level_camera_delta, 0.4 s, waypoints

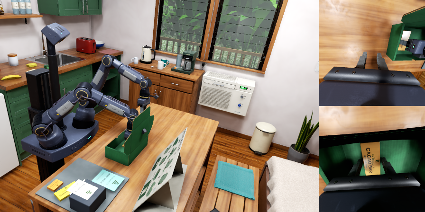R -94 881 1179, 0 100 0, -40 0 -92, 59. L -40 757 1381, 0 98 -19, -39 -17 -90, 30. Base. Camera 899, 4 44 90, 99 -10 0

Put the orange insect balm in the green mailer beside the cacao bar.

R498446497 L500500500500500500500 B500500500
